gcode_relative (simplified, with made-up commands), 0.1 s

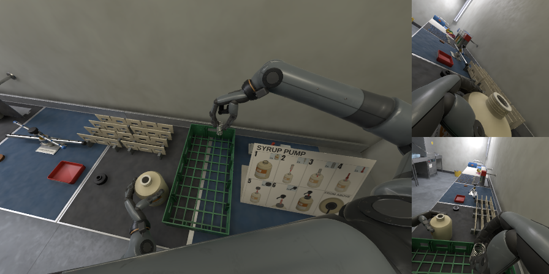R 465 -125 1164, -33 26 -91, 62 79 -1, 17, tips 17 28 123, 25 62 125, 6 61 125, -13 42 57. L 375 187 950, 87 -45 -21, -46 -89 -1, 96, tips 17 21 118, 28 -100 125, 6 -104 125, -18 -102 121. Base. Head -10 53. Camera 123 -13 1563, 59 -11 -80, -17 -98 0

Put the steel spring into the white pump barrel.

T1 G91 G1 X-5.8 Y22.2 Z5.0 A-0.1 B0.1 C0.6 S2.1
T2 G91 G1 X0.0 Y0.0 Z0.0 A0.0 B0.0 C0.0 S90.9
